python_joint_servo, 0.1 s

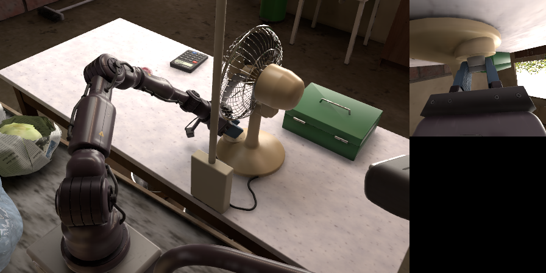R joints -44 73 -43 81 -25 18 98, 563 53 63, 58 -50 -64, 65 76 0, 31. Camera -228 -420 833, 60 45 -66, 62 -79 3
arm.servo_j([-0.771, 1.269, -0.742, 1.407, -0.435, 0.321, 1.712])
arm.gripper.move(0.031)

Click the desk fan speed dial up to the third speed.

arm.servo_j([-0.751, 1.284, -0.719, 1.330, -0.396, 0.448, 1.728])
arm.gripper.move(0.025)
